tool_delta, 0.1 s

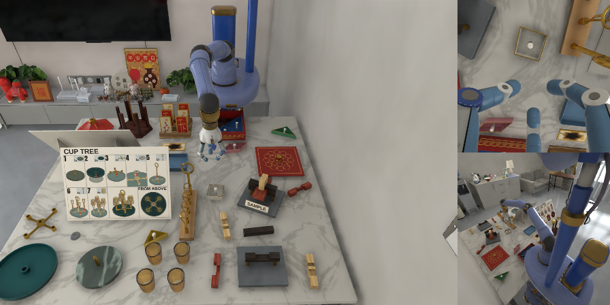R -68 834 971, 0 100 -1, -94 0 34, 38, tips 0 -27 147, 23 13 147, -24 13 147. Base. Camera 1027, 0 64 77, 100 0 0

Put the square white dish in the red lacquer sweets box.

R500501499500500500500t500501500i500500501m500500500 B524508500
